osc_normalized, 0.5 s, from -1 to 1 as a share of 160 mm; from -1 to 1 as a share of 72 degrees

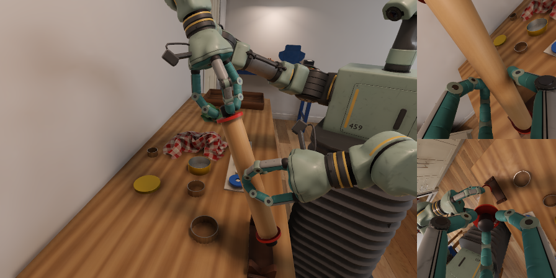R 536 -247 363, 0 46 -89, -62 -70 -36, 37, tips 0 -27 146, 23 13 147, -23 13 147. L 555 -164 228, 20 -86 -47, -98 -17 -10, 26, tips 0 47 146, 4 -6 143, -5 -6 144. Base. Camera 897 -1 513, -69 -56 -46, -64 77 3

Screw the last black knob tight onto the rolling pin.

[-0.001, 0.001, -0.001, -0.007, -0.336, 0.641, 0.67, 0.000, 0.041, 0.002, -0.045, -0.018, 0.000, 0.043, -0.023, 0.000, 0.000, 0.000, 0.000, 0.000, 0.000, 0.000, 0.68, 0.000, 0.000, 0.000, 0.000, 0.000, 0.000, 0.000, 0.000, 0.000, 0.000, 0.000, 0.000]
